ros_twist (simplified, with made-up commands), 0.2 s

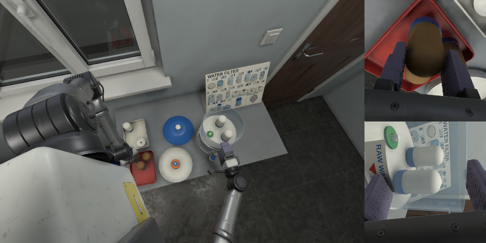R 445 85 1033, 27 95 -17, 5 17 98, 94. L 4 312 890, 0 0 -100, 96 29 0, 46. Base. Head 60 69. Camera 188 49 1819, 18 31 -93, 87 -50 0

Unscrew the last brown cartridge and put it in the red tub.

right_twist: {linear: {x: 0.000, y: 0.000, z: 0.000}, angular: {x: 0.00, y: 0.00, z: 0.00}}
right_gripper: {position: 0.094}
left_twist: {linear: {x: 0.002, y: 0.002, z: -0.099}, angular: {x: 0.00, y: 0.00, z: 0.00}}
left_gripper: {position: 0.035}
cmd_vel: {linear: {x: 0.000, y: 0.000}, angular: {z: 0.00}}
head: {pan: 0.00, tilt: 0.00}
